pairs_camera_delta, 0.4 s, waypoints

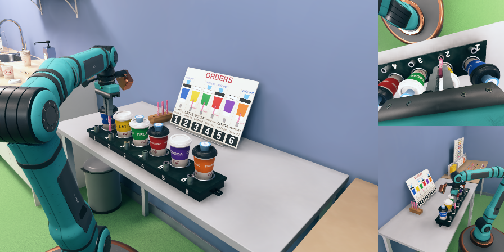R -326 -56 1214, -2 93 38, -72 -28 64, 9. Base. Camera 572, 2 -93 -37

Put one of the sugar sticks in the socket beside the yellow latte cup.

position x=+0 y=+10 z=+7 grip=-2 | base forward=+0 left=+0 turn_left=+0.0
